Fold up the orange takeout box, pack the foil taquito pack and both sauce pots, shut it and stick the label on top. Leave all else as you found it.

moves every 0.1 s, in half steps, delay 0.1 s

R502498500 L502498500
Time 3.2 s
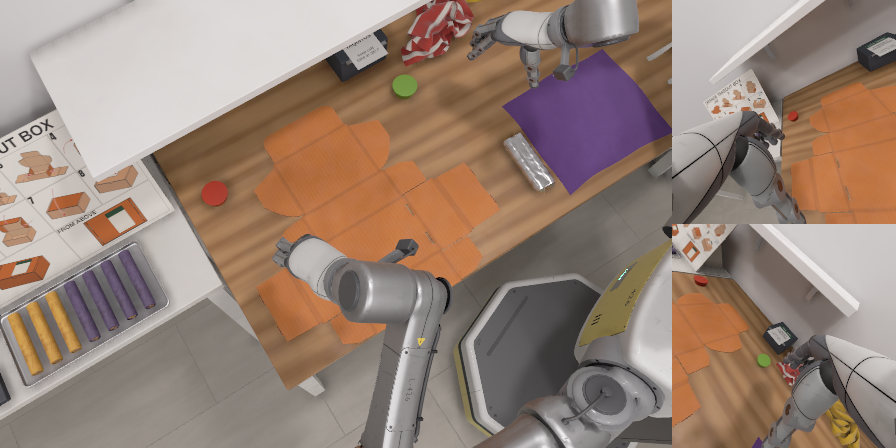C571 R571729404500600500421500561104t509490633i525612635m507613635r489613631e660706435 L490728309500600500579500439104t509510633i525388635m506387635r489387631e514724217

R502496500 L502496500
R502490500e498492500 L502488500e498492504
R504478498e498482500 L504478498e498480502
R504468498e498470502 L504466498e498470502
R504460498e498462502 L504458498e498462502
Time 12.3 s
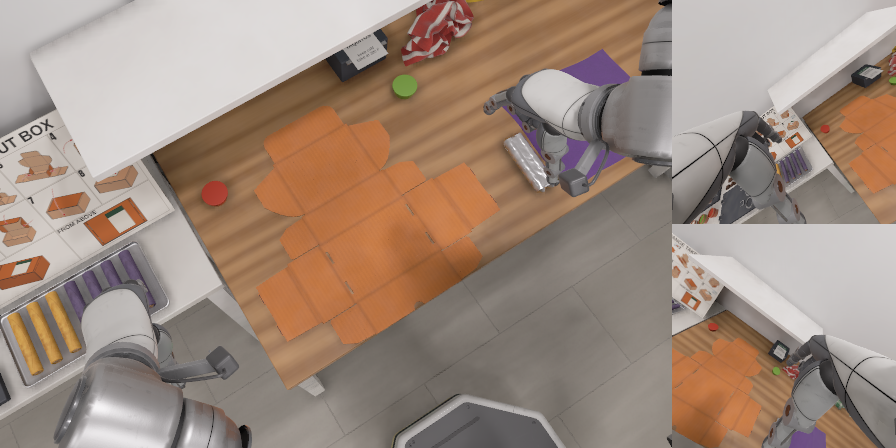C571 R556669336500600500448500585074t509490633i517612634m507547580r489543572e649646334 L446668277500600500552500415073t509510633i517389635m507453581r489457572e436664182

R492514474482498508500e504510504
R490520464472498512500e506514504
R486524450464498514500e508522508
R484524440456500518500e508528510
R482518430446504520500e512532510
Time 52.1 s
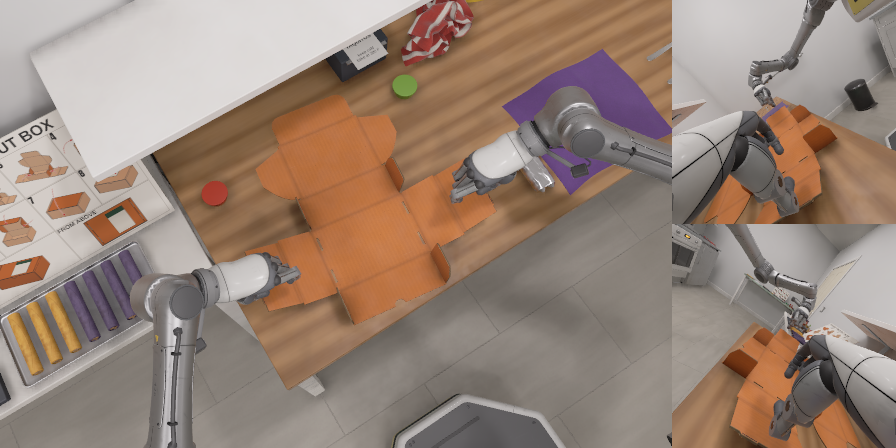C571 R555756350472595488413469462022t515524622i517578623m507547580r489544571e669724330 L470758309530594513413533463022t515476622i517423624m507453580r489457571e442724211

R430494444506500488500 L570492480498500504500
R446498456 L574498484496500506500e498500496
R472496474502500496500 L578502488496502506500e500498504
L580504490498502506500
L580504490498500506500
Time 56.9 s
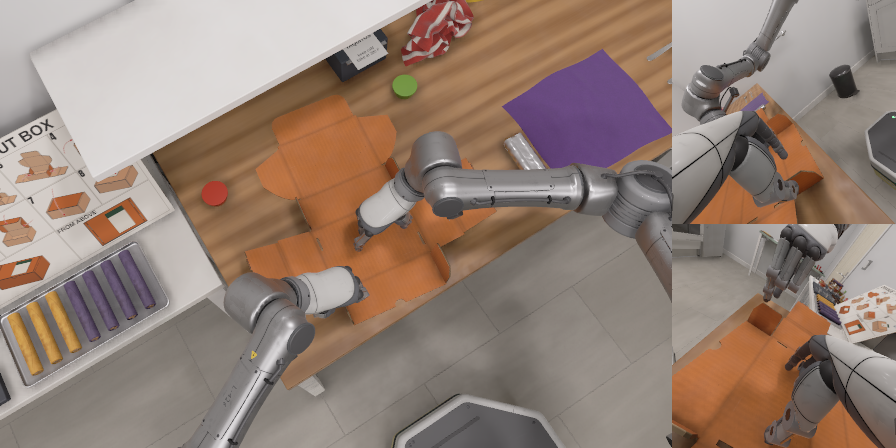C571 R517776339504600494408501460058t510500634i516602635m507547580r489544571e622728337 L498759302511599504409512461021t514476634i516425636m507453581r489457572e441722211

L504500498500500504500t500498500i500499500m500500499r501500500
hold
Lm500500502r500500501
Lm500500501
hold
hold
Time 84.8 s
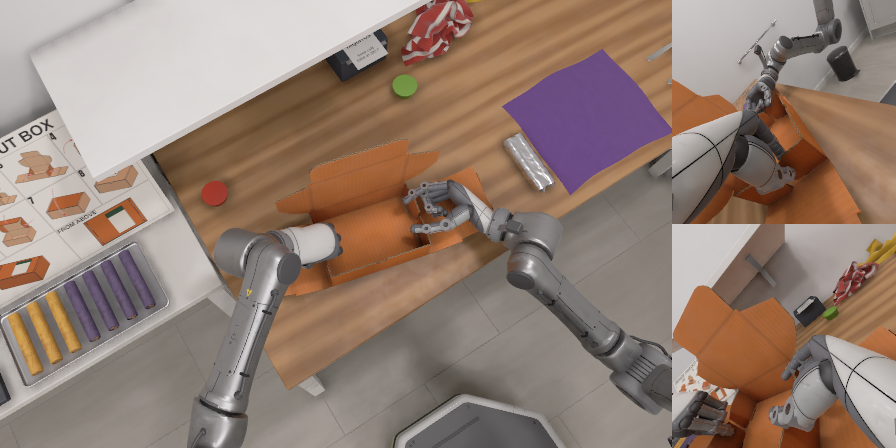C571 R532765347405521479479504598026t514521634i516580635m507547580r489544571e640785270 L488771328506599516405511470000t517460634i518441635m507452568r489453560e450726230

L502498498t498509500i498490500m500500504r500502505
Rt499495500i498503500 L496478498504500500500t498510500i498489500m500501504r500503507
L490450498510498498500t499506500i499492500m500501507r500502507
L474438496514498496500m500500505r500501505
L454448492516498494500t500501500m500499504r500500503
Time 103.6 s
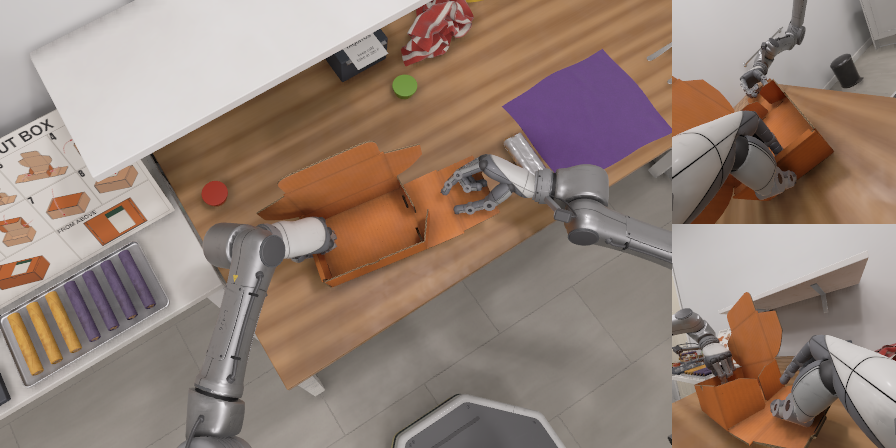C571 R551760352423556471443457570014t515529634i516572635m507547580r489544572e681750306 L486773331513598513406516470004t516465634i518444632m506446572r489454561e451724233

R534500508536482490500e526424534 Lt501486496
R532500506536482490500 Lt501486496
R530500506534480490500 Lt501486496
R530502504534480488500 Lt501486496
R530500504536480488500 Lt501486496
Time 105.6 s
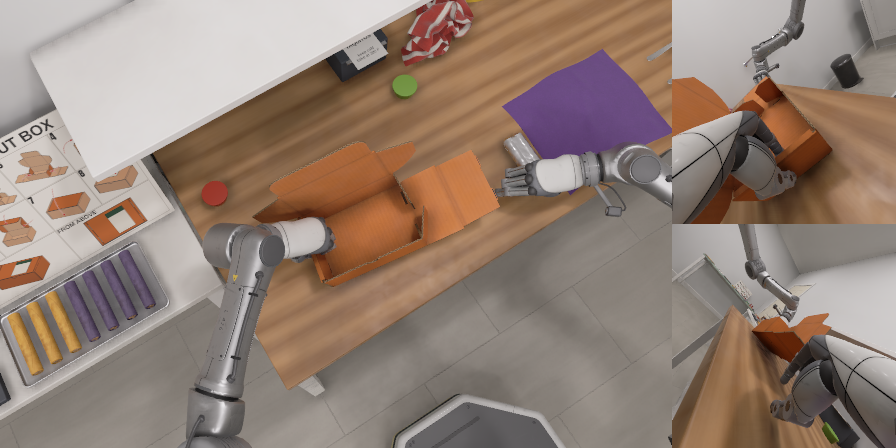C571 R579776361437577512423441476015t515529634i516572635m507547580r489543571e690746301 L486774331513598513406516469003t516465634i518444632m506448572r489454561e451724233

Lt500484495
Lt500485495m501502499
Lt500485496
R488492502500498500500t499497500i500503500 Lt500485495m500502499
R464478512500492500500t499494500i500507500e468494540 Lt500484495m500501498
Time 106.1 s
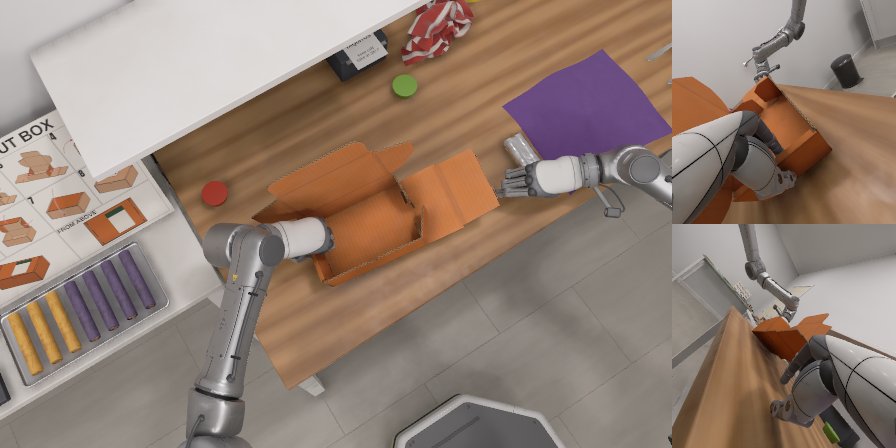C571 R579776361437577512423441476015t515529634i516572635m507547580r489543571e689746302 L486774331513598513406516469002t516465634i518444632m507449570r489454561e451724233

R440466522500488500500t499491500i500510500e446490560 Lt500484495
R430460526502484498500t499492500i500508500 Lt500484495m500501498
R436466520502486498500 Lt500485495
R458480508i500502500 Lt500485495
R476492496500498504500 Lt500485496m500501499
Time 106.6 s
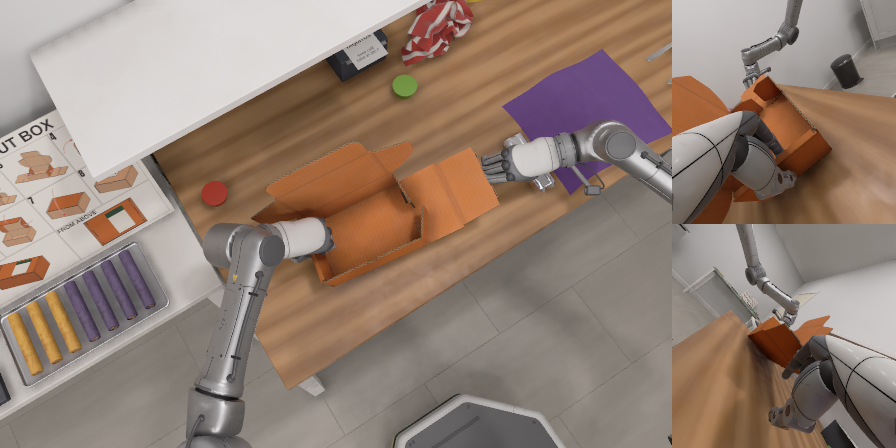C571 R566769366437577506426441468030t513519634i516583635m507547580r489543571e678744313 L486774331513598513406516469002t516465634i518444632m507450568r489454561e451724233

R480488488496500510500 Lt500485496
R472480484494500514500 Lt500485496
R458472480496500510500 Lt500485495
R450470476498500506500 Lt500485496
R446470474498500506500 Lt500486496
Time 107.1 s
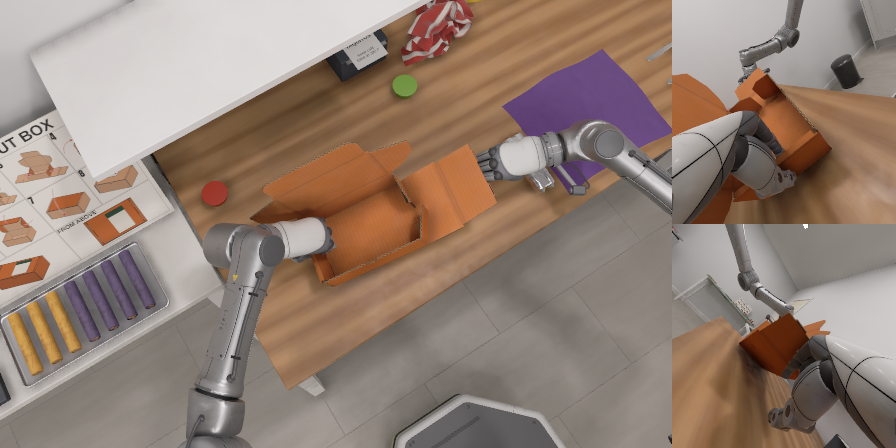C571 R557764363431573503430435469031t513518634i516583635m507547580r489543571e672747314 L486774331513598513406517469001t516464634i518444632m507451567r489454561e451724233

R444472472498500506500e474502514 Lt500486496
R444476472498500504500 Lt500485495
R444480472500502504500 Lt500485495
R442482472 Lt500485495
R444488472500500502500 Lt500485495
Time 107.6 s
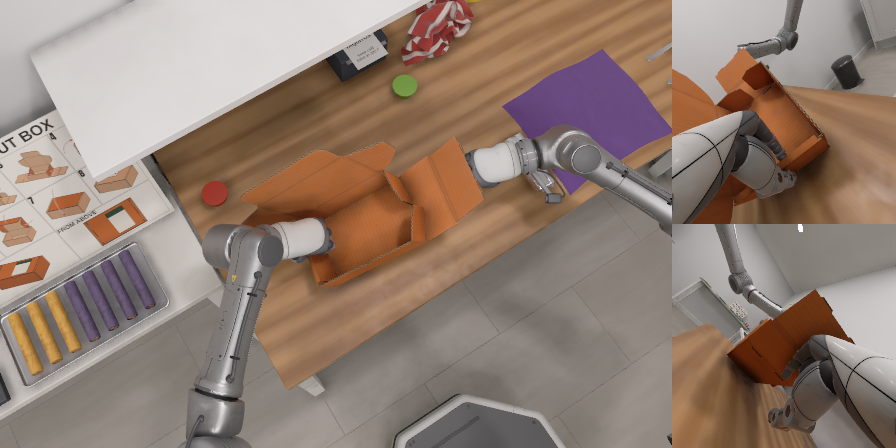C571 R544759357429570502433432470030t513518634i516583635m507547580r489543571e667747317 L486774331514598513406518469002t516465634i518444632m507451567r489454561e451724233

R448492474 Lt499485496
R452498474502500498500i500502500 Lt499485496
R454502476504500492500i500503500e472484524 Lt500483496
R456508478506500484500i500505500 Lt500480495
R458514480510502474500 Lt501478494
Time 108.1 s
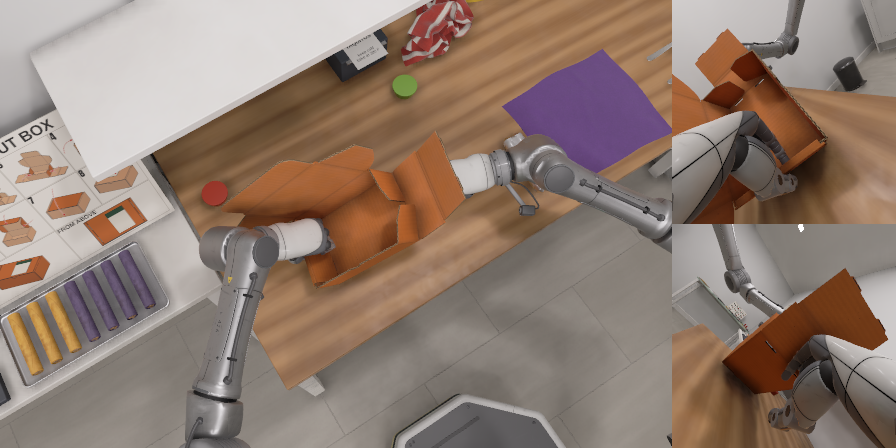C571 R531758351429570502433432470029t513518634i516580635m507547580r489543571e660748320 L485774331516598514407520470008t515471635i518442632m507451567r489454561e451725232

R464518482514500468500i500507501 Lt501478494
R470516484514498462500 Lt501477494
R476516490512498460500i500507500 Lt501477494
R482516492508498458500i500506499 Lt501478495
R486518494506496460500 Lt501476495
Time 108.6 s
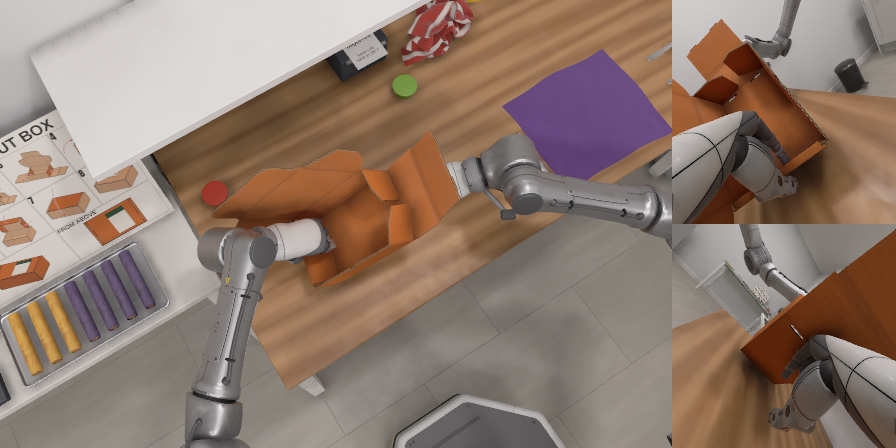C571 R524763348448585508419454464031t513518634i516585636m507546580r489543571e653739329 L485774331518597515407522470012t515473635i518439633m507451567r489454561e451725232

R490516496504496460500i500498500 Lt501476494
R492516498504498460500i500496500 Lt502474494
R494512500502498462500 Lt502475494
R494510498500498468500 Lt501475494i502514496
R496502498500498478500 Lt501475494
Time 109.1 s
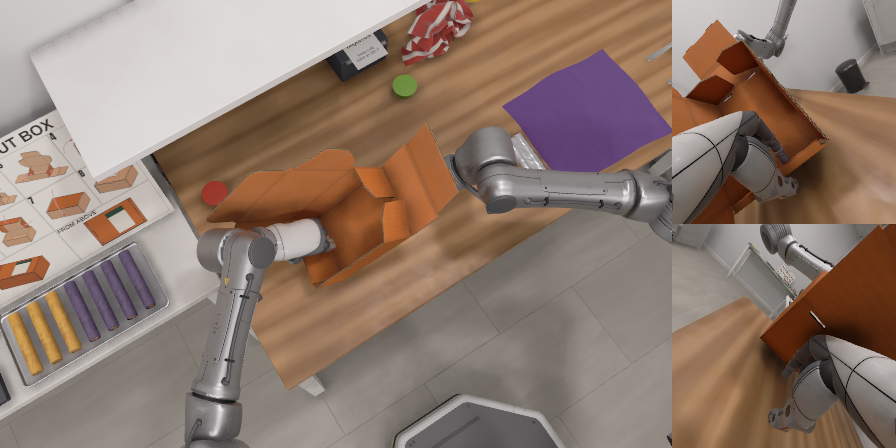C571 R524769348476597507410481460031t513518634i516584635m507547581r489543571e641730336 L485774331519597515408522469014t514474635i517437634m507451567r489454561e451725232

Lt501476494
Lt501476494
Lt501476494
R508494496502504500500t500501500i500497500 Lt501477495
R534494496504510512500t501505500i500494500 Lt501477495i503515495
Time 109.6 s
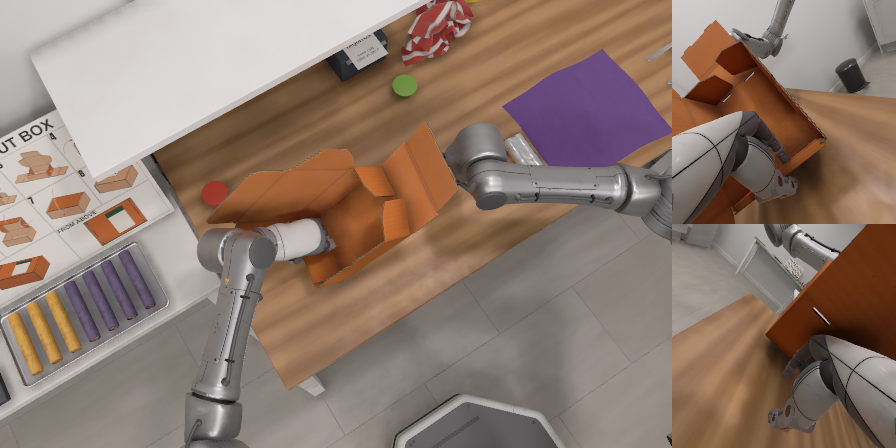C571 R524770348481598507410485460031t513518634i516584635m507547581r489543571e640729336 L485773331518597515407522469013t515473635i517436634m507451567r489454561e451725232

R562492498504514522500t501508500i500491500 Lt501479495
R578492500504516528500t502510500i500495500 L504502498494502516500t500482496
R578496502502514530500t501503500i500495500 L504500498494500518500t499485496
R574504508500512528500t501503500i500496500 L502500500494500518500t499488497i502516494
R572508512500508526500i500497500 L500500500494500518500t498494499i501514495
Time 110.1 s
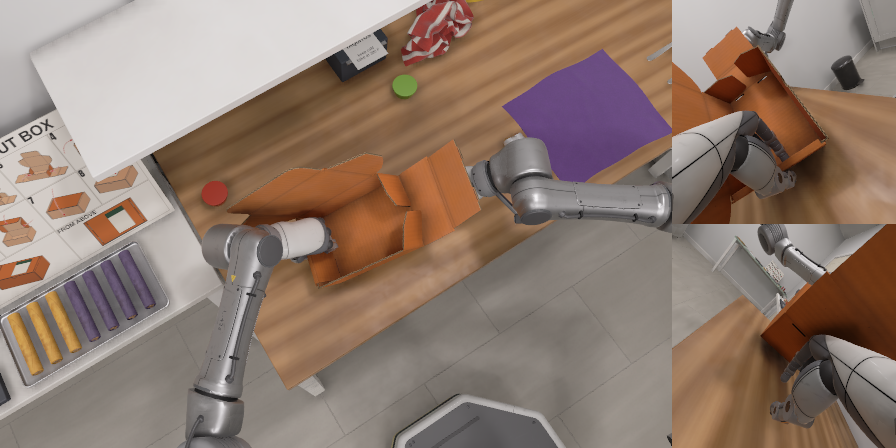C571 R537769348463592512410468469018t515527634i516576635m507547580r489543571e661735328 L486774331513598513406516470004t516463633i518436635m507451567r489454561e451724233

R570510516500506522500t501507499i501493499m500500498r500501499 L502498500494500520500t498499500i500506498
R568510516500504520500t501513497i501488497m500500496r500500497 L504498498494500520500t498498500m500501501
R562512516500502516500t501515496i502485496r500500497 L502496498494500522500t499497499
R558512516500502512500t499496501i499505501m500500502r500500502 L502498498494500522500t499497499m500500502r500500501
R554512516500500508500m500500502 L502498498494500520500t499496499i501504499
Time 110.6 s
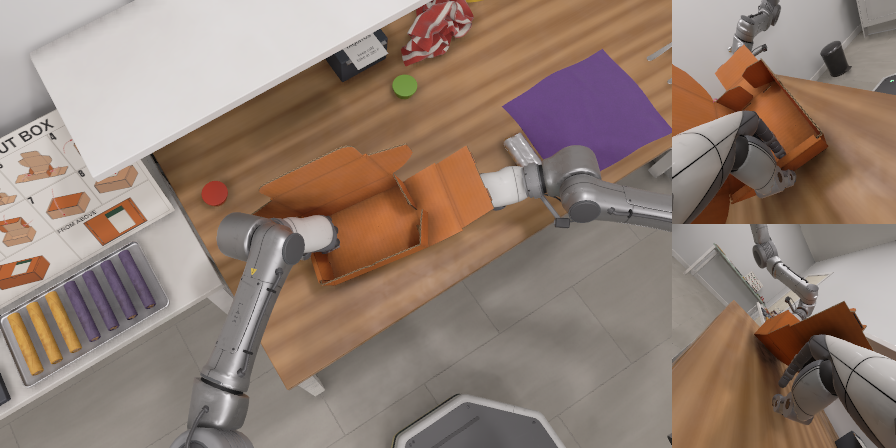C571 R554771353447583514417451474000t517539632i518562633m507547577r489543568e681734318 L486774331497600508405500469002t516463634i518439634m507452568r489454561e452720236

R550510514500500506500m500500502 L502498498494500520500t499496500m500500501
R548510512500500504500m500500501 L502498498494500522500t499496500
R548510512498500502500 L502498498494500522500t498496499
R548512512498500502500 L502500498494500520500t499496499i501506499
R540508510 L502500498494500520500t499496499
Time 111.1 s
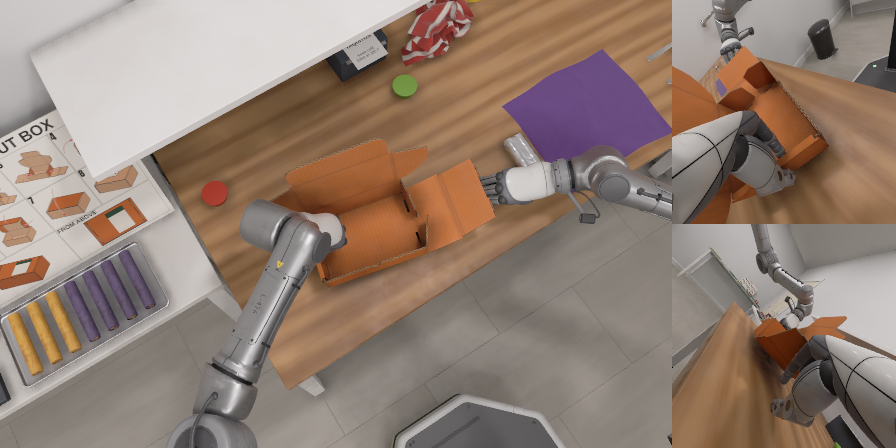C571 R567774357442580514420446474014t515529634i517572635m507547580r489544572e688736311 L485774331479598502407480470001t516463634i518439634m507452569r489454562e453716240

R522504504 L502500498494500520500t499496499i500506498
L502500496494500518500t499494499i500506498
R498498498 L500498498496500516500t499494499
L500498498496500514500t499494498e510486518
L502500498496500514500t499494498
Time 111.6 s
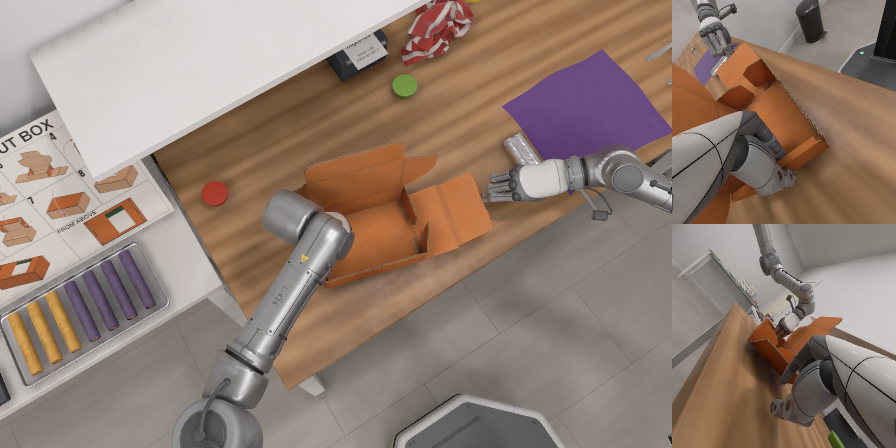C571 R572775359441580514420446474014t515529634i517572635m507547580r489544572e690737308 L485774331463593497411464471002t516464635i518439635m507452569r489454562e455713245

L502500498498500512500t499493498
Lt499493498i501508497
Lt500490498i502510496
Lt499489497i502512495m500500499r500500499
Ri499501500 Lt499487497i502513495
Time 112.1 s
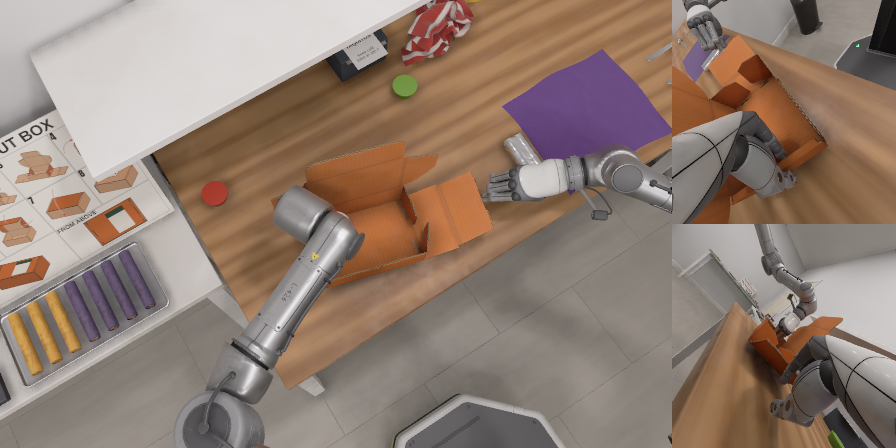C571 R572775359441580514420446475014t515529634i517572635m507547580r489544572e690737308 L485774331458591496413459472003t516465634i518440634m507452569r489454561e456711247

Lt499486496
Lt500485496i503514495
R498498498 Lt499485496
Lt499486496
L500500496498500504500t499487497i502515494
R498498496 Lt499487497
Lt499487497
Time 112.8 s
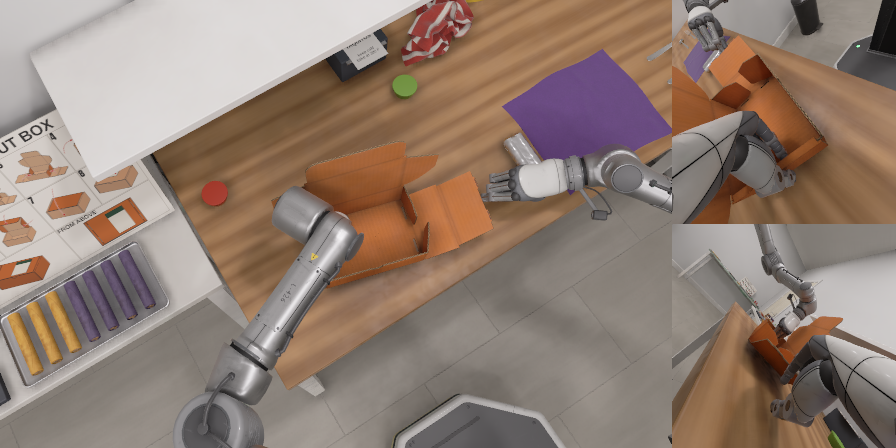C571 R572775359441580514420446474014t515529634i516572635m507547580r489544572e690737308 L485774331458591496413459472002t516463634i519439634m507452568r489454561e456711246

Ri500501501 Lt499487497
Rt500499500i500502501 Lt499485496i502519492
R498494498500502502500t499495500i500506500 L500502498t500474490i504529485
R496488496498506504500t499492500i500511500 L500504498t502467486i507535480
R492480494498506506500t498490500i500515499 Lt501468486i507535479
R490478494498502508500i500513499 Lt501469487i506533481
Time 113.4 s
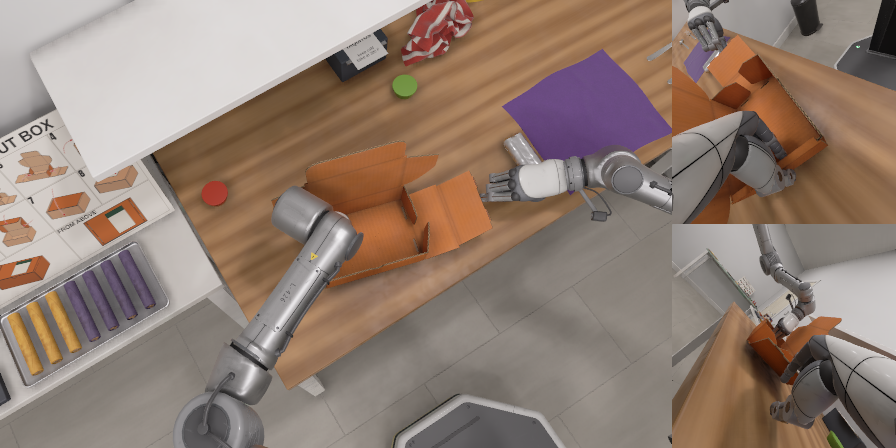C571 R572774359440579514420444476021t514525634i516577636m507547580r489544572e690737308 L485774331459591496413460472000t517462634i518440634m507452568r489454561e456711246

R486476492498500508500i500509499 Lt501470488i507533481
R484476490498500510500t500499500e494504504 Lt501470488
R480474488498500510500i500503500e492504504 Lt501470488
R480476488498500510500i500501500e490510502 Lt501470488
R484482490498500506500i500500501e490510502 Lt501470488
